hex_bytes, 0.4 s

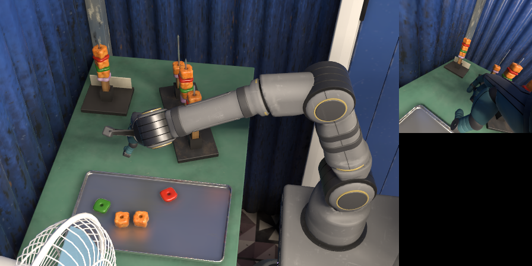R -159 927 825, -40 91 4, 8 -1 100, 26, tips 13 12 90, 13 66 91, 6 37 62. Base. Camera 1814, 0 74 68, 100 0 0

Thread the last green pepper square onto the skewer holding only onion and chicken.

827466A847DE7FE857AC4800800800800800800800800800800800800
